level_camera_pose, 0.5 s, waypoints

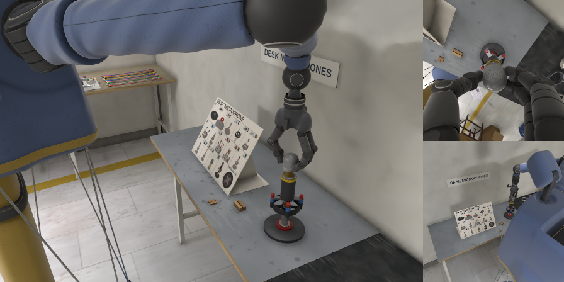R 229 522 890, 1 100 -2, 77 -2 -63, 39, tips 0 -31 176, 15 31 177, -15 30 178. Base. Camera 797, -1 45 89, 100 3 0
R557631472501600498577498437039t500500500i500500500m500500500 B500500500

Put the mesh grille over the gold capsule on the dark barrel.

R557632472501600498577498437024t500510497i500492498m500493498
